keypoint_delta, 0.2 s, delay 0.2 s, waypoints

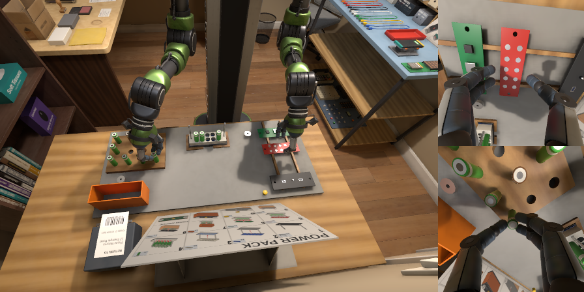R -214 611 359, 0 100 0, 44 0 90, 12, tips 0 -14 146, 12 15 146, -12 15 147. L 272 626 430, -1 100 2, 12 2 -99, 52, tips 0 35 146, 12 -34 147, -12 -34 147. Base. Camera 688, 3 84 55, 100 -3 0

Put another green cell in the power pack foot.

R500500499505500513495500491t500507498i500495498m500496499 L500501500501499496500499505t500501500i500499500m500499500 B501499500
